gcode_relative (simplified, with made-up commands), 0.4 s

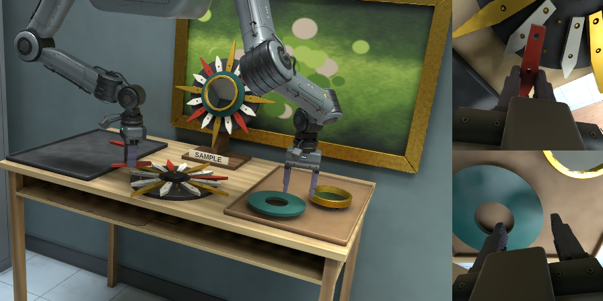R 136 -440 877, 0 0 -100, 21 -98 0, 65. L 58 90 870, 0 0 -100, -66 -76 0, 23. Base. Camera -1137 -743 1358, 88 38 -28, 41 -91 9

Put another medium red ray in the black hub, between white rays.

T2 G91 G1 X1.6 Y-23.2 Z-18.8 A0.0 B-0.2 C-9.2 S13.6
